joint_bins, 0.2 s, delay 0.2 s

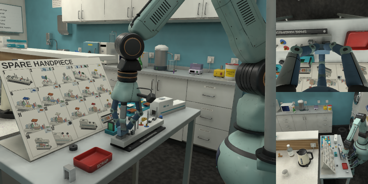R joints -42 18 118 -13 39 -5, 312 275 69, 4 -3 -100, 54 84 0, 17, tips 0 -15 145, 12 6 144, -17 10 147. Torso joints 278. Base. Camera -75 800 327, 53 -82 -22, -83 -55 4

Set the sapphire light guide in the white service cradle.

128 129 128 128 126 129 4 128 129 128 126 127 127 129 126 127 128 128 128 128
